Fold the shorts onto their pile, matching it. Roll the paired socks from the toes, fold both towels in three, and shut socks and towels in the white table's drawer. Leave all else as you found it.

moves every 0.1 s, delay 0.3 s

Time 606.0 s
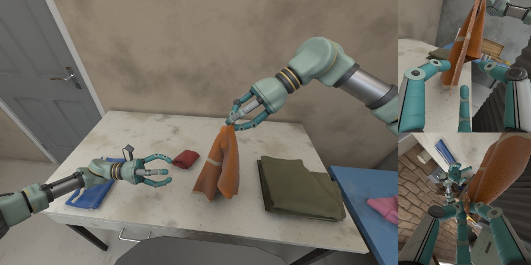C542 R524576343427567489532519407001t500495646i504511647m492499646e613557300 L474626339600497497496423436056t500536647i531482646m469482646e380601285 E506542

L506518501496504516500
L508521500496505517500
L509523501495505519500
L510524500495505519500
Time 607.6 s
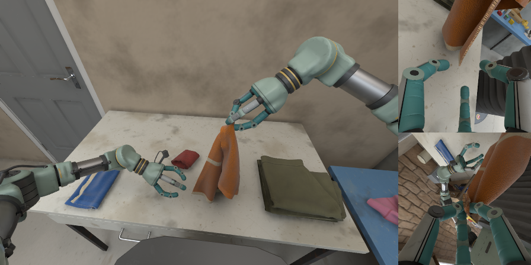C542 R524576343427567489532519407001t500495646i504511647m492499646e613557300 L484654339583552479534423446060t500538647i533481646m467482646e392596303 E506542

L517511495
L518510494
L517509494
L516507494
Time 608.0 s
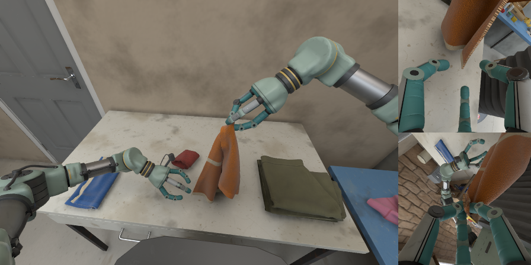C542 R524576343427567489532519407001t500495646i504511647m492499646e613557300 L489658338583552479535423446060t500538647i533481646m467482646e395599304 E506542

L514505495
L511504496
L507502497
hold
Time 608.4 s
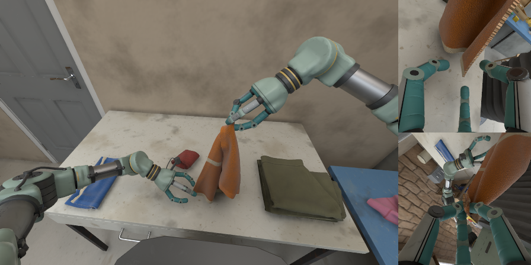C542 R524576343427567489532519407001t500495646i504511647m492499646e613557300 L494661337582552479535423446060t500538647i533481646m467482646e398602305 E506542

hold
hold
hold
Lt500496500i497502500m504502500
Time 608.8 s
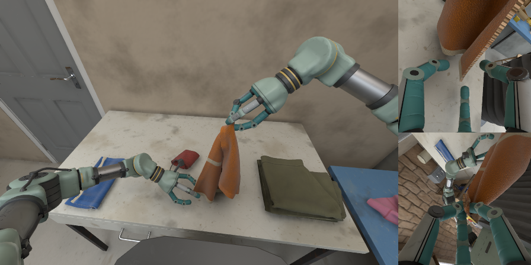C542 R524576343427567489532519407001t500495646i504511647m492499646e613557300 L496662336582552479535423446060t500538647i533481646m467482646e399603305 E506542

Lt500495500i496502500
Lt500495500m504502500
Lt500495500i496502500m504502500
Lt500495500i496502500m504502500
Lt500495500m504502500
Lt500495500i496502500m504502500
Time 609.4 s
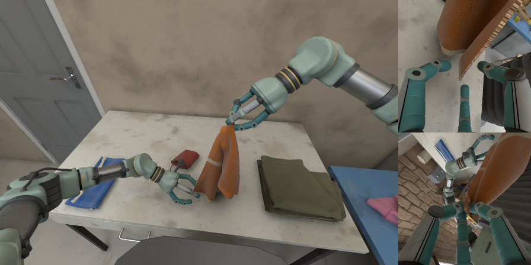C542 R524576343427567489532519407001t500495646i504511647m492499646e613557300 L496662336582552479535423446051t500533647i530483646m471484646e399603305 E506542

Lt500495500m504502500
Lt500495500i497502500m504502500
Lt500495500i497502500m504502500
Lt500495500i497502500m504502500
